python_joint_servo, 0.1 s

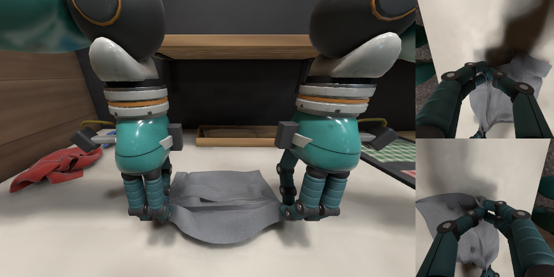R joints 67 52 -60 123 76 -95 -98, 352 -131 61, -2 0 -100, -100 0 2, 0, tips 0 -7 146, 12 5 146, -12 4 147. L joints 81 45 -75 118 80 -86 -90, 352 73 58, -1 0 -100, 100 1 -1, 0, tips 0 10 146, 12 -4 148, -12 -4 147. Torso joints 479. Base. Head 0 25. Camera 200 0 246, 91 0 -42, 0 -100 0
right.servo_j([1.164, 0.899, -1.049, 2.141, 1.328, -1.659, -1.718])
right.gripper.move(0.000)
right.move_thumb(0.000, -0.007, 0.146)
right.move_index(0.012, 0.005, 0.146)
right.move_middle(-0.012, 0.004, 0.147)
left.servo_j([1.410, 0.788, -1.308, 2.059, 1.392, -1.495, -1.576])
left.gripper.move(0.000)
left.move_thumb(0.000, 0.010, 0.146)
left.move_index(0.012, -0.004, 0.148)
left.move_middle(-0.012, -0.004, 0.147)
torso.move(0.479)
base.move(0.000, 0.000, 0.000)
head.move(-0.001, 0.438)

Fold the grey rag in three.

right.servo_j([1.181, 0.896, -1.040, 2.108, 1.347, -1.665, -1.744])
right.move_thumb(0.000, 0.019, 0.129)
right.move_index(0.012, -0.015, 0.136)
right.move_middle(-0.012, -0.016, 0.136)
left.servo_j([1.421, 0.789, -1.299, 2.038, 1.408, -1.500, -1.597])
left.move_thumb(0.000, -0.018, 0.130)
left.move_index(0.012, 0.019, 0.135)
left.move_middle(-0.012, 0.015, 0.136)
